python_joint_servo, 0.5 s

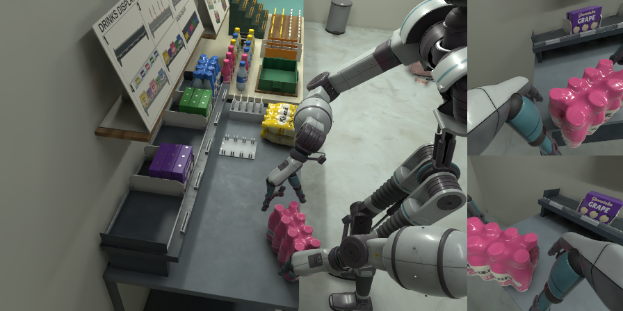R joints 55 20 -77 113 23 -72 71, 464 213 103, -20 26 -94, 93 36 -10, 85, tips 21 -13 152, 22 129 153, 8 54 93. L joints 80 99 -111 124 30 -23 82, 391 468 103, -5 -30 -95, -97 -23 12, 83, tips 22 14 152, 22 -124 155, 8 -54 93. Torso joints 535. Base. Camera 562 1095 1089, 8 -74 -67, -99 -15 5
right.servo_j([0.952, 0.343, -1.349, 1.980, 0.399, -1.261, 1.241])
right.gripper.move(0.085)
right.move_thumb(0.021, -0.013, 0.152)
right.move_index(0.022, 0.129, 0.153)
right.move_middle(0.008, 0.054, 0.093)
left.servo_j([1.394, 1.721, -1.946, 2.166, 0.525, -0.410, 1.423])
left.gripper.move(0.083)
left.move_thumb(0.022, 0.014, 0.152)
left.move_index(0.022, -0.124, 0.155)
left.move_middle(0.008, -0.054, 0.093)
torso.move(0.535)
base.move(0.000, 0.000, 0.000)

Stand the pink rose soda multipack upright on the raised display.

right.servo_j([0.959, 0.278, -1.394, 1.921, 0.296, -1.207, 1.200])
right.move_index(0.022, 0.130, 0.153)
right.move_middle(0.008, 0.054, 0.092)
left.servo_j([1.493, 1.696, -2.168, 2.269, -0.096, -0.659, 2.085])
left.move_index(0.022, -0.129, 0.153)
